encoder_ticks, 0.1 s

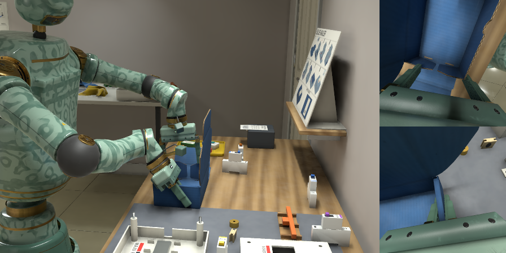R joints 72 29 -91 106 54 -96 114, 544 -102 22, 60 -4 -80, -3 -100 3, 10. L joints 78 30 -80 102 100 -109 14, 500 114 67, 13 -1 -99, -99 1 -13, 101. Torso joints 271. Base. Camera 679 -1213 533, -11 96 -25, 99 12 1
2870,2376,1017,3249,2661,955,3349,10,2940,2395,1141,3210,3187,804,2210,101,271,0,0,2048

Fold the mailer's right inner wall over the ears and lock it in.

2848,2367,997,3234,2607,950,3377,7,2940,2391,1140,3199,3195,803,2205,101,270,0,0,2048
